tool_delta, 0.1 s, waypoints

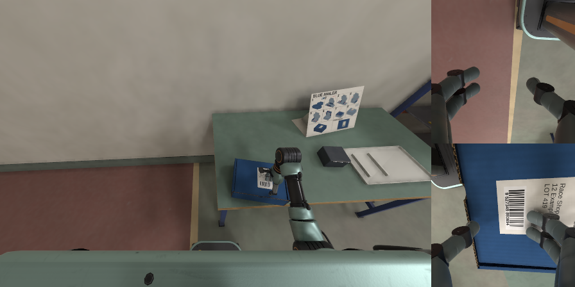R 270 692 280, -2 100 -10, 15 10 98, 60, tips 0 -39 146, 12 38 146, -12 38 146. L -287 894 -270, 0 97 -24, 100 0 0, 60, tips 0 39 145, 12 -38 147, -12 -38 147. Base. Head 0 52. Camera 1596, 0 78 62, 100 0 0

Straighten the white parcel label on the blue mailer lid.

R500513502502500499501t500500499i500500500m500499501 L500500500500501500500t500500500i500500500m500501499 B500500500 E499500
